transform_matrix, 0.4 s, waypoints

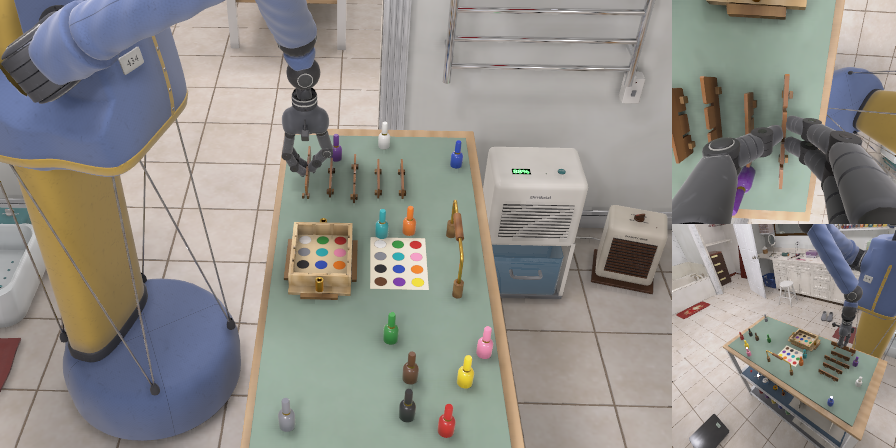R 518 81 78, 1 1 -100, -96 -28 -1, 0, tips 0 -12 176, 15 10 178, -15 10 178. Base. Camera 1114 -1448 1309, -24 71 -66, 95 32 0
matrix: 0.284 -0.959 0.006 0.518 -0.959 -0.284 0.010 0.081 -0.008 -0.009 -1.000 0.078; gripper: 0.000; thumb: 0.000 -0.012 0.176; index: 0.015 0.010 0.178; middle: -0.015 0.010 0.178
base: 0.000 0.000 0.000

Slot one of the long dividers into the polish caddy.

matrix: 0.285 -0.958 0.019 0.597 -0.958 -0.285 -0.028 -0.052 0.033 -0.010 -0.999 0.114; thumb: 0.000 0.002 0.169; index: 0.015 -0.002 0.173; middle: -0.015 -0.002 0.173
